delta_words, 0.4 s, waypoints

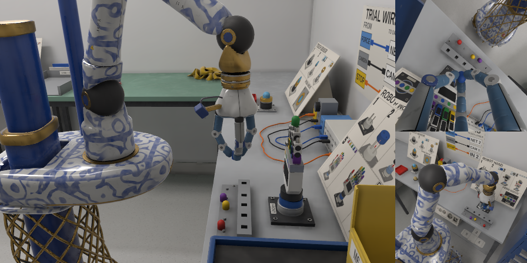R 73 330 703, 1 100 -1, -8 1 100, 11, tips 0 -13 146, 12 7 146, -12 7 146. Base. Camera 1311, -1 37 93, 100 4 0

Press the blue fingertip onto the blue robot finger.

R right 81 up 61 away 6 cw 7 close 11t500515492i481489488m518489488
